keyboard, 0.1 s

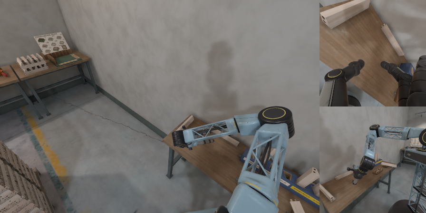R 260 889 669, 52 72 46, 83 -55 -9, 44, tips 0 -35 175, 30 123 158, 0 33 178, -30 125 157. Base. Camera 1021, 0 64 77, 100 0 0

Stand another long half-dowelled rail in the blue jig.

> a21 f8 w18 i4 e4 j1
